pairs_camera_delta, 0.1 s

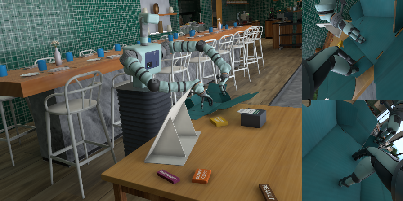R 395 41 2107, 12 96 27, 77 -26 58, 74, tips 13 -4 104, 18 83 105, 4 82 105. L 535 -49 2161, 27 96 7, 60 -23 77, 0, tips 11 -31 104, 18 -41 105, 4 -42 104. Base. Camera 642, -10 -96 -26

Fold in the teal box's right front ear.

R: position x=+0 y=+13 z=+3 rotation rx=-1.0 ry=-0.5 rz=+2.2 grip=+5 thumb thumb_x=+0 thumb_y=+0 thumb_z=+1 index index_x=+0 index_y=-1 index_z=+0 middle middle_x=-2 middle_y=+10 middle_z=+1 | L: position x=-17 y=-1 z=+13 rotation rx=+0.6 ry=+0.9 rz=+0.1 thumb thumb_x=+5 thumb_y=-22 thumb_z=-9 index index_x=-1 index_y=+10 index_z=-6 middle middle_x=+0 middle_y=+5 middle_z=-3 | base forward=+0 left=+0 turn_left=+0.0
